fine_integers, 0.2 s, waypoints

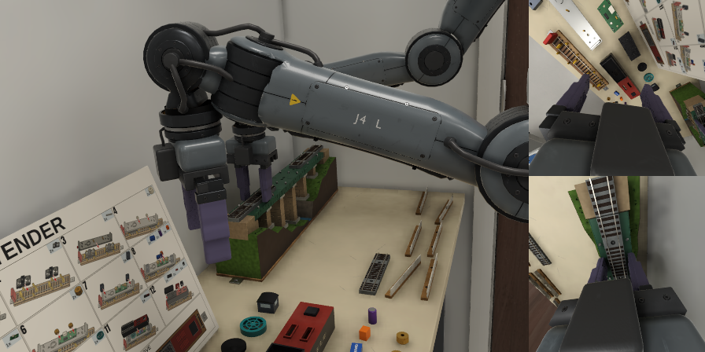R 586 -195 141, 0 0 -100, 99 -13 0, 40. L 489 262 265, 0 0 -100, 57 -82 0, 94. Base. Camera 237 781 516, 30 -90 -31, -95 -29 -9
58593,-19516,14051,23570,20752,23,3971,48920,26166,26481,-29950,-9426,-38,9400,0,0,0

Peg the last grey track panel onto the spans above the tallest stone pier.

58087,-19328,15351,23569,20751,23,4271,48883,26140,26462,-29949,-9427,-36,9400,2,0,0
